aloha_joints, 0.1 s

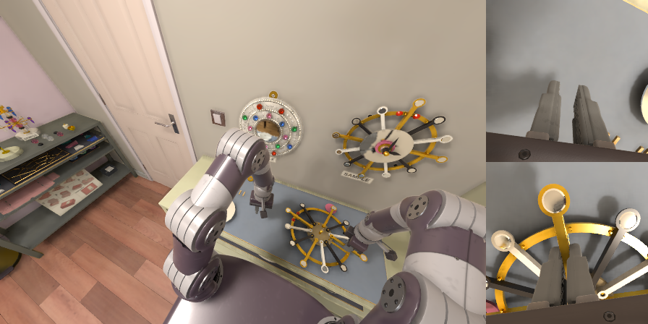R joints 14 25 39 94 -1 22 -86, 410 -275 874, 0 -1 -100, -95 30 0, 9. L joints -12 20 32 105 2 22 23, 392 115 913, 0 -1 -100, -21 98 -1, 19. Torso joints 732. Base. Camera 17 34 1610, 64 29 -71, 41 -91 0
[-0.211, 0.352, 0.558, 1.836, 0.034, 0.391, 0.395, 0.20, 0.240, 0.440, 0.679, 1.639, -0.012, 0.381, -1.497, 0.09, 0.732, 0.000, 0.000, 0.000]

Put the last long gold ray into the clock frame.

[-0.176, 0.351, 0.555, 1.835, 0.006, 0.397, 0.385, 0.20, 0.241, 0.440, 0.679, 1.639, -0.013, 0.380, -1.495, 0.00, 0.732, 0.000, 0.000, 0.000]
